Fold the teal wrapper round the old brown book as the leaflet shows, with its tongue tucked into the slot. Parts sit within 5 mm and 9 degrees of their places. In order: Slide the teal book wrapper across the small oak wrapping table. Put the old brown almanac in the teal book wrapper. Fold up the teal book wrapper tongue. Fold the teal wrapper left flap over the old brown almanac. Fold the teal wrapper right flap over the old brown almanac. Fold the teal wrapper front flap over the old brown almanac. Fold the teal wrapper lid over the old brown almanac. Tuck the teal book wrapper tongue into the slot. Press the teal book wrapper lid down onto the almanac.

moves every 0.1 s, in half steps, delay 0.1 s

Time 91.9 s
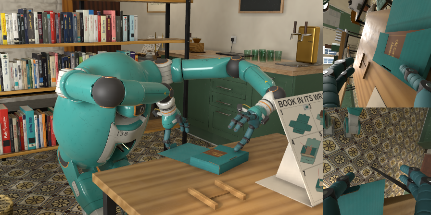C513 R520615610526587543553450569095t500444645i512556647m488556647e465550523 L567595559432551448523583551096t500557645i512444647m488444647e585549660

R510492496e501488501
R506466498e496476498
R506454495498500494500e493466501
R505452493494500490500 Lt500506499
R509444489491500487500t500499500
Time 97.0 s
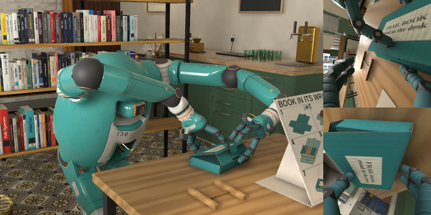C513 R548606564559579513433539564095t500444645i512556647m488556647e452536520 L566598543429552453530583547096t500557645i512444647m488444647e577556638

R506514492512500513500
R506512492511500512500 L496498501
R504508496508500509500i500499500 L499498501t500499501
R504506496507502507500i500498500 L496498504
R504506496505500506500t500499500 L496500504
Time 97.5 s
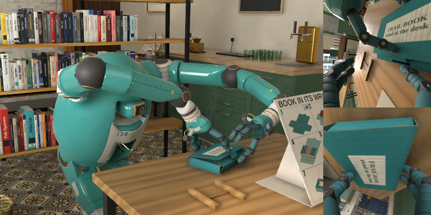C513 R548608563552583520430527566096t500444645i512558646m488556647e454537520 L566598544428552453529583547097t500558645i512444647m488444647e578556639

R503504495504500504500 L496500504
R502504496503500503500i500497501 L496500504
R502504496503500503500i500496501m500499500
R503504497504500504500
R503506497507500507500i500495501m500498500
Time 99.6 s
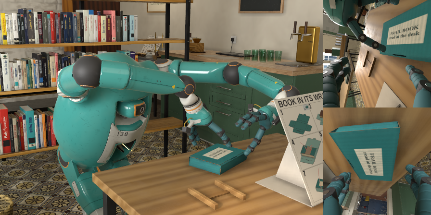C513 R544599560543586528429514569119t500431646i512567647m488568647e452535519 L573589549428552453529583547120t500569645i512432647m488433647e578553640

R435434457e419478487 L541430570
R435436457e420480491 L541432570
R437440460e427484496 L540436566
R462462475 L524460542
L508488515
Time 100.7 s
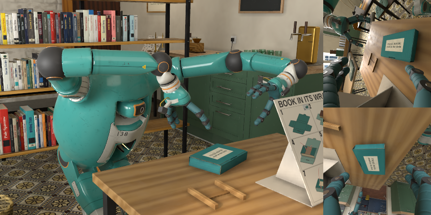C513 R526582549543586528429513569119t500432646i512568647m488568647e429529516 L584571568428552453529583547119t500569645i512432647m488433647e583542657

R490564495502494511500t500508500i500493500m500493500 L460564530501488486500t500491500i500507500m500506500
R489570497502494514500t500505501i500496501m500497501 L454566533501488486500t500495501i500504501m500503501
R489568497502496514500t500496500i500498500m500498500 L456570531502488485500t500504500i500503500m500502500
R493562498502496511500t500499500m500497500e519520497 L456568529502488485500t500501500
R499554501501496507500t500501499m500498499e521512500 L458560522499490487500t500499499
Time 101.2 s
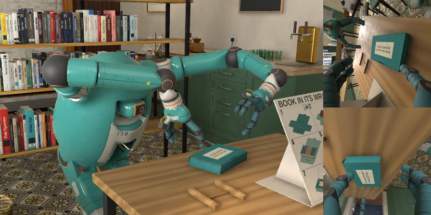C513 R524597548532589531425504566099t500441646i512557647m488558647e432535515 L574587574439560448533579551099t500558646i512442647m488442647e585540675

R502546506500498506500t500508500i500495500m500496500e521512500 L463548506499494493500t500489501i500507501m500507501
R505538509t500519501i500485501m500487501 L472536490t500498500i500499500m500500499
R506532510t500503500i500497500m500497500 L477530480501500499500i500499500m500499500
R507520507501500501500t500495499i500505499m500503499 L485518484
R503508503i500509499m500507499
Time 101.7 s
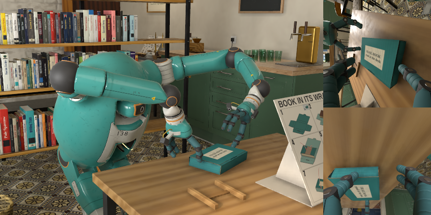C513 R524610550527591532423500564081t500451647i512548647m488549647e438540514 L565600574446564445536576553094t500556646i512445647m488445647e585541677

L499502499
Ri500502500 L500500500
hold
R501500501
R504498504 L497500497
R505498506 L496500496
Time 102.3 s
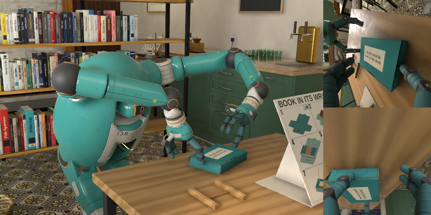C513 R525610550527591533423500564095t500443645i512556647m488555647e438540515 L565600574446564445536576553095t500557646i512445647m488444647e585541677

L496500496
R501500501 L497500497
R501500501 L497500497
hold
R501500501
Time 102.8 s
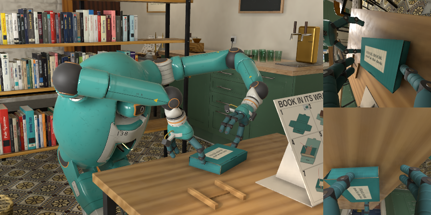C513 R525610551527591533423500564095t500443645i512556647m488555647e439540515 L564600573446564445536576554096t500557645i512445647m488444647e585541676

L499500499
hold
Lt500499500
hold
Lt500498500
hold
R501500501 L499500499
L497500497
hold
L497500497t500497501
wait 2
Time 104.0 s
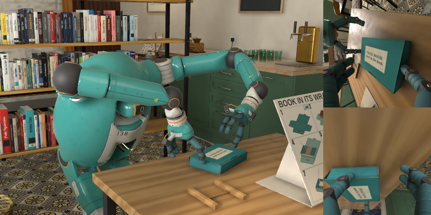C513 R525610551527591533424500565095t500443645i512556647m488555647e439540515 L564600572446564445536576554097t500559645i512445647m488444647e585541676

Lt500496501
hold
Lt500495501
hold
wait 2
R503500503 L496500496
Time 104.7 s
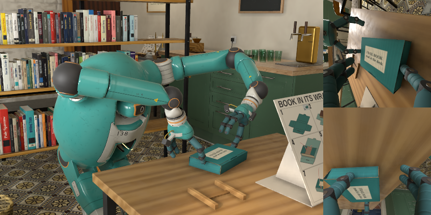C513 R525610551527591533424500565095t500443645i512556647m488555647e439540515 L564600572447564445536576554096t500558646i512445647m488444647e585541676

Lt500495500
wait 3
Rt500500501
Rt500499501
Lt500494501
hold
L497500497
hold
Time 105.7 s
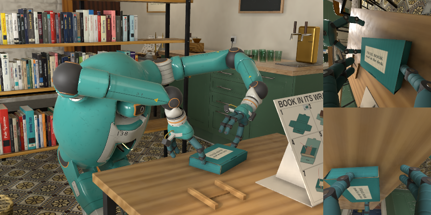C513 R526610551527591532424500565096t500442646i512556647m488555647e439540515 L563600572447564445536576554096t500557645i512445647m488444647e585541675

Rt500500499
Lt500494501
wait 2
R497500497t500490499i500508500m500509500 L501498501t500503502i500491500m500492500
R492498491t500487499i500512500m500512500 L508496509t500506502i500488500m500488500
R484492482t500486499i500510500 L517490519t500508501
R476484473t500494500 L525478528t500508499
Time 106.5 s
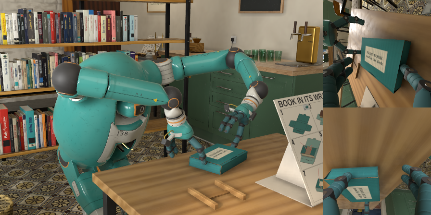C513 R524609550527590533424500564114t500433645i512564647m488564647e437540514 L564600573446564445536576554109t500561647i512436647m488435647e585541677

R471466467t500500501 L529458536t500506499
R469448466t500503501e459474502 L529442536t500504499
R475434469 L527434530t500502499
R480436475 L521436524
R488460487 L512460513
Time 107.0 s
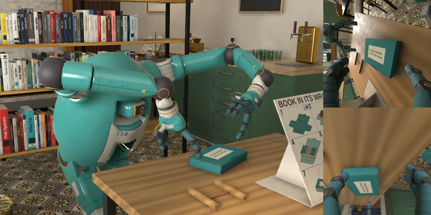C513 R517597542528590533423500564119t500431645i512567647m488567647e427535515 L572586582446564445536577553119t500568646i512433647m488432647e583536686

hold
hold
R501502499
hold
R500500500
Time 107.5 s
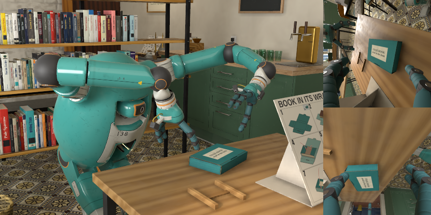C513 R517594540527590533423500564118t500431645i512567647m488567647e427534515 L573583583446564445536577553119t500569645i512433647m488432647e583536687

hold
hold
hold
hold
hold
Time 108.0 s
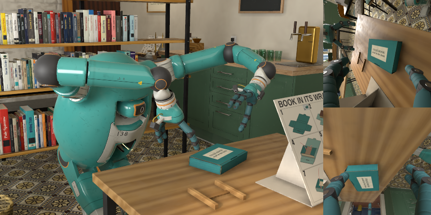C513 R516594540527590533423500564118t500431645i512567647m488567647e427534515 L573583583446564445536577553119t500569645i512433647m488432647e583536687

hold
hold
hold
hold
hold
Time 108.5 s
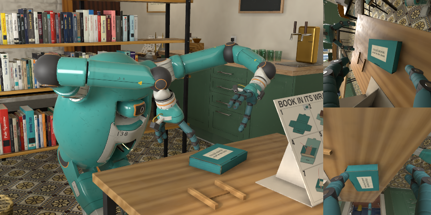C513 R516594540527590533423500564118t500431645i512567647m488567647e427534515 L573583583446564445536577553119t500569645i512433647m488432647e583536687

done
